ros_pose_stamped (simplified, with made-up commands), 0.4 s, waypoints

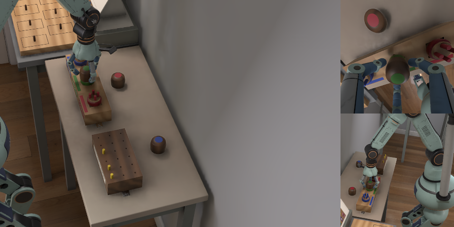R 374 151 94, -1 0 -100, -79 -61 1, 56, tips 0 -36 146, 31 18 146, -32 18 146. Base. Camera 84 -1274 1427, 28 63 -72, 94 -33 7
pose: {position: {x: 0.3738, y: 0.1506, z: 0.0943}, orientation: {x: 0.897, y: -0.442, z: -0.003, w: 0.002}}
gripper: {position: 0.0563}
thumb: {thumb_x: 0.0000, thumb_y: -0.0356, thumb_z: 0.1460}
index: {index_x: 0.0310, index_y: 0.0180, index_z: 0.1462}
middle: {middle_x: -0.0323, middle_y: 0.0181, middle_z: 0.1463}
base: {forward: 0.0000, left: 0.0000, turn_left: 0.000}

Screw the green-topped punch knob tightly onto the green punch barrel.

pose: {position: {x: 0.3739, y: 0.1505, z: 0.0958}, orientation: {x: 0.988, y: -0.153, z: -0.002, w: 0.003}}
gripper: {position: 0.0586}
thumb: {thumb_x: 0.0000, thumb_y: -0.0376, thumb_z: 0.1460}
index: {index_x: 0.0322, index_y: 0.0186, index_z: 0.1462}
middle: {middle_x: -0.0323, middle_y: 0.0191, middle_z: 0.1463}
base: {forward: -0.0001, left: 0.0002, turn_left: 0.000}
